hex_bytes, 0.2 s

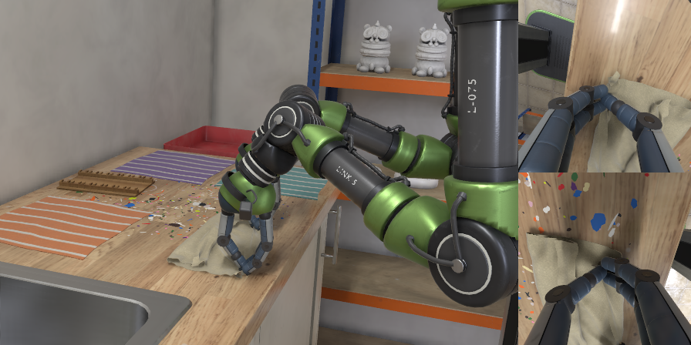R 16 401 1103, 1 100 -1, 98 -2 -18, 0, tips 0 -6 146, 12 4 148, -12 4 148. L -3 403 903, 2 100 0, -99 2 10, 0, tips 0 4 146, 12 -4 147, -12 -4 148. Base. Camera 1330, 1 27 96, 100 -5 0

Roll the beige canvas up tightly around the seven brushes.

8028057EB800800800FFF8008197F68007EB7F68007EB7F67FB7FD7E4800800800FFF8007E47EF8008177F48008157F7800800800
